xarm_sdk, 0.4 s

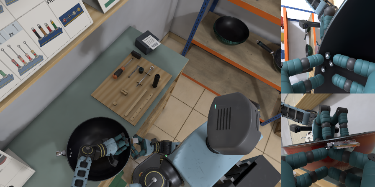R 272 190 62, 50 81 31, 87 -47 -16, 0, tips 19 -7 109, 19 8 109, -19 6 111, -19 -7 112. L 293 181 77, -17 -87 -46, -4 47 -88, 12, tips 19 14 109, 19 -14 109, -19 -14 109, -19 14 109. Base. Camera 105 348 1090, 32 -34 -88, -60 -80 9
right.set_servo_cartesian([272.3, 190.1, 61.7, -27.6, -69.7, -92.3])
right.set_gripper_position(0)
right.move_thumb(18.6, -7.4, 109.2)
right.move_index(18.6, 7.8, 109.2)
right.move_middle(-18.6, 6.3, 110.6)
right.move_ring(-18.6, -6.6, 112.4)
left.set_servo_cartesian([292.7, 181.0, 76.8, -117.3, -6.6, 172.2])
left.set_gripper_position(93)
left.move_thumb(18.5, 14.3, 109.4)
left.move_index(18.6, -14.1, 109.4)
left.move_middle(-18.6, -13.6, 108.7)
left.move_ring(-18.6, 14.0, 109.1)
base.move(0.0, 0.0, 0.0)

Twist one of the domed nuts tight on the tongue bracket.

right.set_servo_cartesian([272.3, 190.2, 61.7, -27.7, -69.7, -92.2])
right.move_thumb(18.6, -4.3, 106.2)
right.move_index(18.6, 2.0, 105.2)
right.move_middle(-18.6, 3.9, 109.1)
right.move_ring(-18.6, -4.5, 111.5)
left.set_servo_cartesian([282.6, 190.5, 62.5, -155.7, -52.9, 216.7])
left.set_gripper_position(91)
left.move_index(18.6, -13.8, 109.2)
left.move_middle(-18.6, -13.5, 108.5)
left.move_ring(-18.6, 14.2, 109.2)
base.move(0.0, -0.1, 0.0)
